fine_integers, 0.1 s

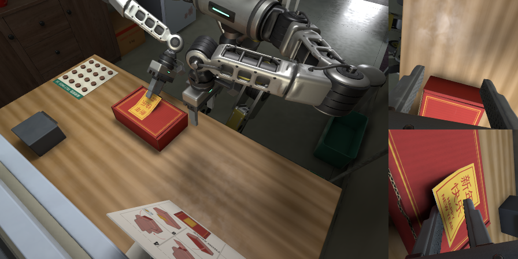R 387 -64 107, 71 13 -69, 68 12 72, 26. L 366 187 202, -7 -1 -100, 98 18 -7, 70. Base. Camera 687 496 699, -42 -45 -79, -74 67 1
38747,-6398,10725,16101,19170,8179,2602,36614,18716,20223,-19857,-23733,809,7032,0,0,0

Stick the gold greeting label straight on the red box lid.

36903,-6748,11336,16151,19254,8050,1902,36574,18707,20249,-19857,-23735,806,7032,-6,-2,0
